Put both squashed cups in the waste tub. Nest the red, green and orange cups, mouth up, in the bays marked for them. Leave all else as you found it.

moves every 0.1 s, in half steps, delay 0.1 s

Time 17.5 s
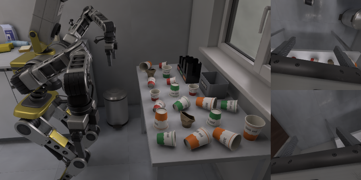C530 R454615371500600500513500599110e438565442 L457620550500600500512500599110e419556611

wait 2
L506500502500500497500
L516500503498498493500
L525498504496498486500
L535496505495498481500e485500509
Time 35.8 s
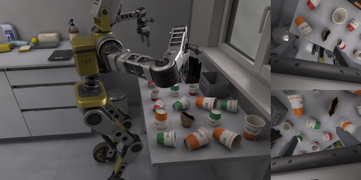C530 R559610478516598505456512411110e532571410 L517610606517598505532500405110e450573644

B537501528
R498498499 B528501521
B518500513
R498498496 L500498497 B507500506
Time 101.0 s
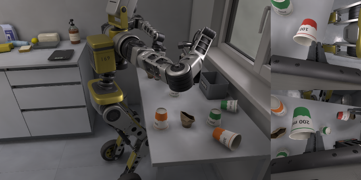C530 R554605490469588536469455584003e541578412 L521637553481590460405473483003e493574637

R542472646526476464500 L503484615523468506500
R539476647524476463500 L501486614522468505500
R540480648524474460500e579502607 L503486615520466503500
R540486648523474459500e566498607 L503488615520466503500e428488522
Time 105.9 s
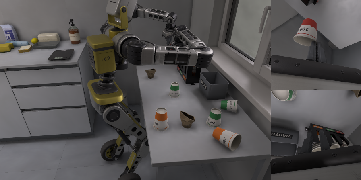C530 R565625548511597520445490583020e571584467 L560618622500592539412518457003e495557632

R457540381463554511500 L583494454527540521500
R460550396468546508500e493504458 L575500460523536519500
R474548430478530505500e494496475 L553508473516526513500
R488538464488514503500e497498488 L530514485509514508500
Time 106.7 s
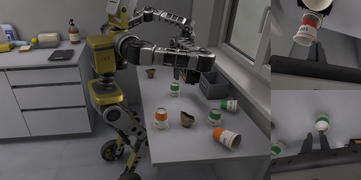C530 R554638518502599486487514598020e569584456 L581618611500581559400505493003e517560608

R500502500 L500500500500500500500
R500508500 L499502502506502502500
R501518498 L497506503511502506500
R503526497 L499514502509502508500
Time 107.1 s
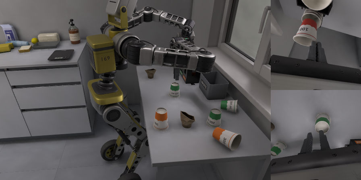C530 R554640518502599486487514598020e569585456 L581618611500578562400504494003e518560607

R501528496 L500522500506502505500
R501530496 L500534500
R501530496 L500544500502500501500
R501528496 L500546500
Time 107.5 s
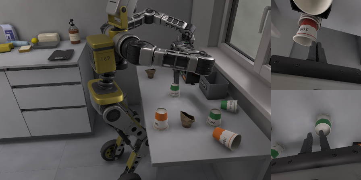C530 R554646517502599486487514598020e568587455 L581624611498577564400502495003e519562606

R501524496 L500542500
R500518497 L500530500
R501510498 L500520500
R500504500 L500510500
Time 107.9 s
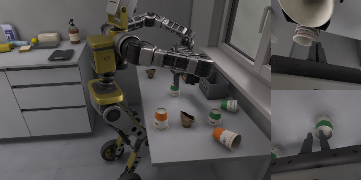C530 R554650517502599486487514598020e568590454 L581632611498576565400501495003e520567605

R500504500
hold
hold
R500502500500500500480 L500500500500500500511
hold
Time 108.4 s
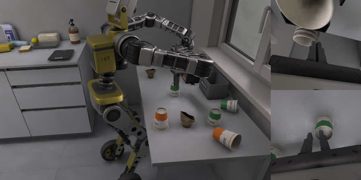C530 R555650517502599486487514598020e568590454 L581633611498576565400501495006e520568605

R501504498
hold
L500502500
hold
hold
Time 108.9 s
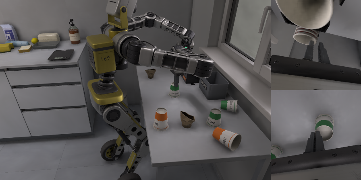C530 R555650517502599486487514598003e568590454 L581633611498576565400501495014e520568605

hold
R501492498 L500490500
R500478500504500501500 L497476497498500499506
R499456517521502509500 L480454484480498489500
R500440536538506520500 L461440466458494482500
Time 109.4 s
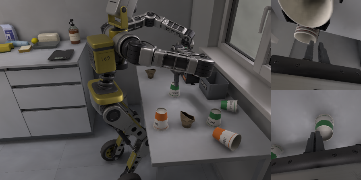C530 R555649517502599487487513598003e568589453 L581631611498577564400502495016e520567606

R502442552557510531500 L440442450438490476500
R504454565571512539500 L429454435426488474500
R506458569579512543500 L421460429419486473500
R506458569580512544500 L421464426416486476500
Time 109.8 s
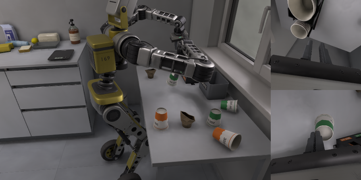C530 R555637527481595526494473596003e563589441 L570619601510595529402515486020e504559625

R507460565579510545500 L420466423414486482500
R510460562577510544500 L422468422413486487500e389546565
R512462556573510543500 L426474423415488491500e393550550
R511466550566508540500 L434478426423492494500
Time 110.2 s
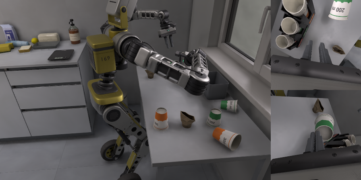C530 R556628541460555573518426565003e556600432 L553612585524593472407514466020e481566643

R510474536549504529500 L455490441443494498500
R505484522531502519500e487538516 L477500458464496500500
R500492510515502510500 L492504478
L498502493494500501500
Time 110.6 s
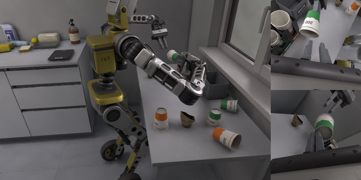C530 R559622549455515588539414534003e552612436 L543609573529572438409501458020e467575647

hold
hold
L503510493500502500500
L505520484500504500500
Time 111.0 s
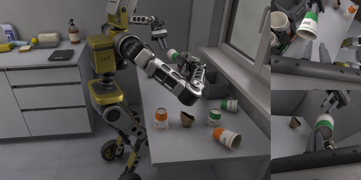C530 R558622549455512589540414532003e551613436 L543610572529571436409500458020e467575647

L509526476
L512526476
L512526476
L509524479
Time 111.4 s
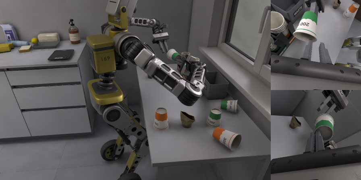C530 R558622549455512589540414532003e551613436 L544615567528571435408500460020e471577647

L505520484
L504512488
hold
L501502498
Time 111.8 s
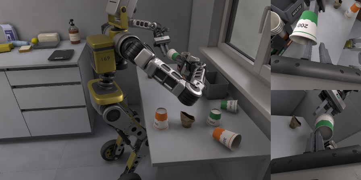C530 R558622549455512589540414532003e551613436 L546619563528571435408500460020e475578645

hold
L500500500500502500480
hold
L500500500500500500500
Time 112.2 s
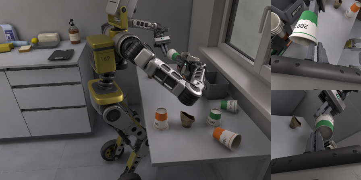C530 R558622549455512589540414532003e551613436 L546619563528571435408500461004e475578645

hold
R500500500
hold
hold
R500500500500500500511
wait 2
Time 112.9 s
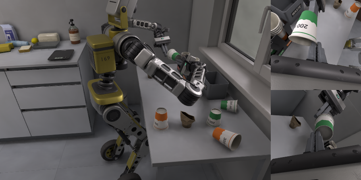C530 R558622549455512589540414532011e551613436 L546619563528571435408500460004e475578645

hold
R502500494 L499500504
R507498485 L493500515
R506500479494502495507 L502494535515502497500
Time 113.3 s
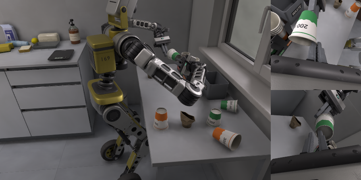C530 R559622548455512589540414532014e551613435 L546619565528571435408500460004e474579646

R499508476483504486500 L526480557546506491500
R482518491473506476516 L550468566571512488500
R460530522464510468500 L564464561586516489500e582412455
R448532543462510467510 L573464556593518493500e598402432
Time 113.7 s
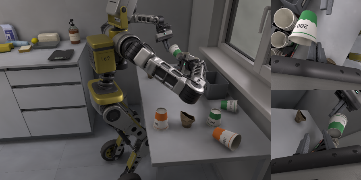C530 R555626547463535586528416546037e553605431 L554614577530590470406522473004e483566641

R449528544467508471500 L577462551595520499500
R452526544468506472509 L578466547596520508500
R451528545468506472500 L579472545596520515500
R447534553463506470512 L574484542591520521500
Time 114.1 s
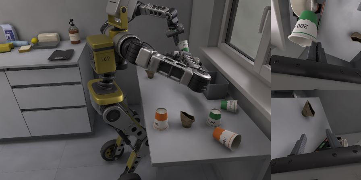C530 R545631556476558577514423563056e560599439 L568607586526594523404527501004e500553627

R440540562456506465500 L568504537584516526500
R435540568453508462500 L553524527565510521500
R435540568452508464500 L530534514537506512500
R435544568452506467500 L512530504515504504500
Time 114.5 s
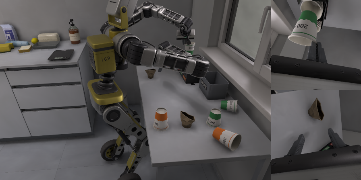C530 R532640569497583555501445584068e569597470 L581609593516573566402504519003e517551603

R435548568454504468500 L503518503
R444546560460502473500
R463536540474500484500
R481526521488500493500
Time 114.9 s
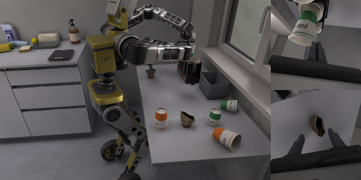C530 R520650583518595525494476597068e556594514 L582612594517571569402503521003e519554600

R494514508
hold
hold
R502508501500496500500 L501516498502500501507
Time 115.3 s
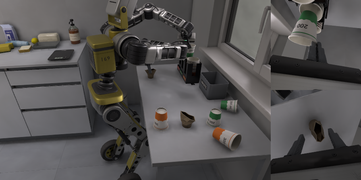C530 R519652584519595523494478597068e555594516 L582612594517571568402503521003e519554600

R503516505 L500530500503500503500
R505524507500496500500 L498542499503500503500
R505526507500496500500 L498544499503500503500
R507528508 L500550500500500503507
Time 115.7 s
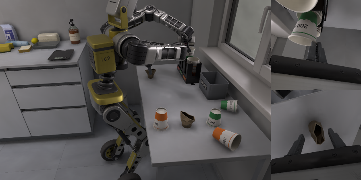C530 R520656585519595524491478597068e554596516 L582620593515570570402501521004e521558598

R505528507500498500497 L500550500
R505526507 L500546500
R505522504 L500540500
R505516504500500500497 L500528500
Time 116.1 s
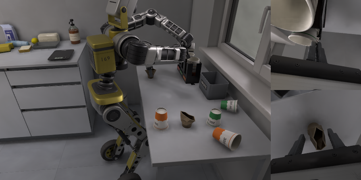C530 R521662586518595524490478597065e553599516 L582630594515570570402500521004e522564598

R502510504 L500518500
R499504502500500500497
L500502500
R500500500500500500497
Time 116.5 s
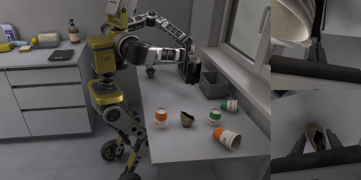C530 R521663587518595524490478597059e553599516 L582632594515570570402500521004e523565598

hold
R500500500500500500497 L500500500
hold
R500500500500500500497
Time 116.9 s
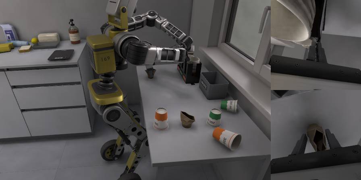C530 R521663587518595524490478597053e553599516 L582632594515570570402500521004e523565598

hold
R500500500500500500497
hold
R500502500500500500497
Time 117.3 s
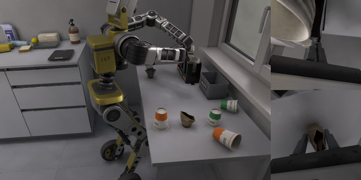C530 R521663587518595524490478597047e553599516 L582632594515570570402500521004e523565598

hold
R500502500500500500497
hold
R500502500500500500497
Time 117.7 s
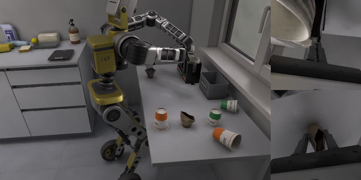C530 R521663587519595524490478597044e553599516 L582632593515570570402500521004e523565598

hold
R501502498500500500497
hold
hold
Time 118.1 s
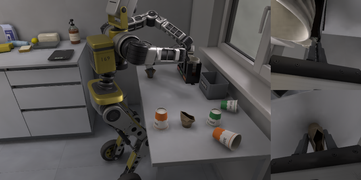C530 R521663587519595524490478597041e553599516 L582632593515570570402500521004e523565598

R500500500500500500497
hold
L500502500500500500510
hold
R500502500500500500497
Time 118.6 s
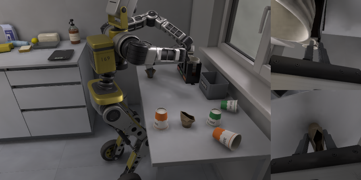C530 R521663587519595524490478597039e553599516 L582632593515570570402500521014e523565598

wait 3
R500490500 L500492500
R501476498 L499482502500500500506
R506444489 L486466512495494493500
R516416477 L469456526486484489500
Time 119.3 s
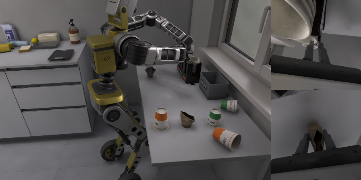C530 R521660586519595524490478597039e554596515 L581630594515570570402501520020e521562600

R532404454 L449462544475474483500
R549408432 L436480554469466478500
R567418420499498502500 L429492556468462477500
R578428416 L428496558468460479500
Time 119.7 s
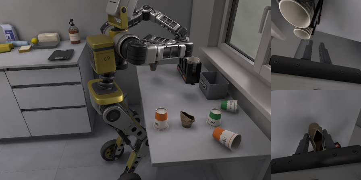C530 R528642577519595524490477597039e562588507 L572624602513579560401514502020e513557613

R589440418500498500500 L428500558468458482500e417496585
R598448422500498500500e528480379 L428504558468456485500
R609458428 L427506559469456488500
R614466435497498500500 L428506558469454488500
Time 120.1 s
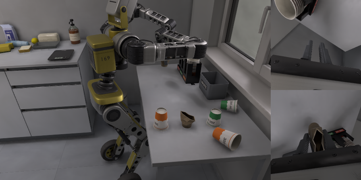C530 R546628560518595525488477597039e570580483 L556623614509590544409525468020e495556632

R618472443498496499500 L428508558469454491500
R622474447 L428508558471454492500
R626484452 L427508559471452495500
R626490458500498500500 L428508558471452497500
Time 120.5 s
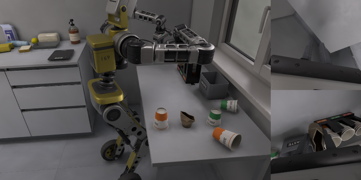C530 R571622547517595525486477596039e571578462 L541625626505597524427520434020e474561644

R628500462 L432508556473454502500
R628510465 L439508551475458503500
R619528470 L454506538483470502500
R601542476500498497500 L471504523490480502500
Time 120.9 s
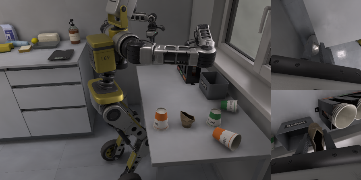C530 R599621539516595525486477596039e569579456 L526626638501600505454505411020e455567648

R565548486 L487502510
R529540495
R506524502
L500500500500500500500
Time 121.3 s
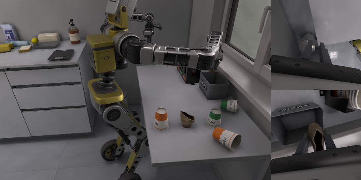C530 R614631535517595525485477596039e570583458 L522627641500600500462500407020e451569648

hold
hold
hold
R500514497
